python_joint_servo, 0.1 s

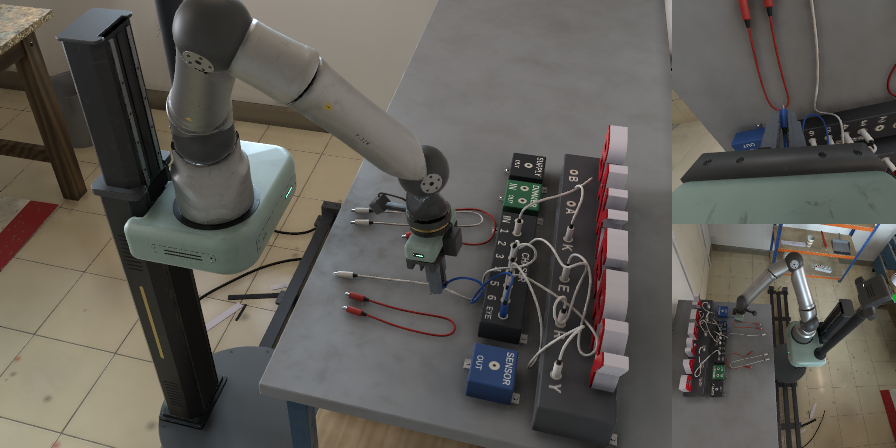R joints 59 37 56 122 -52 37 40, 483 -102 915, 15 -1 -99, 16 99 2, 11. Torso joints 531. Base. Camera 589 -947 1764, -24 72 -65, 96 28 -4
arm.servo_j([1.030, 0.640, 0.969, 2.132, -0.899, 0.645, 0.698])
arm.gripper.move(0.011)
torso.move(0.531)
base.move(0.000, 0.000, 0.000)

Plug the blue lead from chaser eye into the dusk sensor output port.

arm.servo_j([1.113, 0.629, 0.986, 2.161, -1.010, 0.520, 0.649])
arm.gripper.move(0.000)
